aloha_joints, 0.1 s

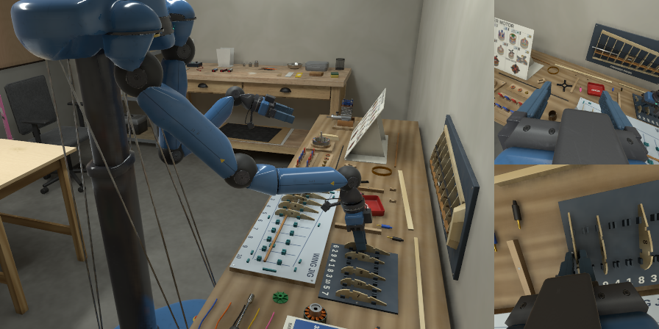R joints -12 35 52 -7 -74 29, 675 -114 30, 25 -7 -97, -27 -96 0, 14. L joints 33 -15 144 34 -66 -28, 467 330 310, 94 0 -34, 0 -100 0, 94. Torso joints 732. Base. Camera 403 -1171 752, -7 92 -40, 100 6 -2
[0.574, -0.266, 2.514, 0.594, -1.157, -0.482, 1.00, -0.213, 0.606, 0.913, -0.124, -1.291, 0.504, 0.15, 0.732, 0.000, 0.000, 0.000]

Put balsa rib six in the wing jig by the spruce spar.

[0.575, -0.266, 2.514, 0.594, -1.157, -0.482, 1.00, -0.213, 0.606, 0.915, -0.124, -1.292, 0.504, 0.00, 0.732, 0.000, 0.000, 0.000]
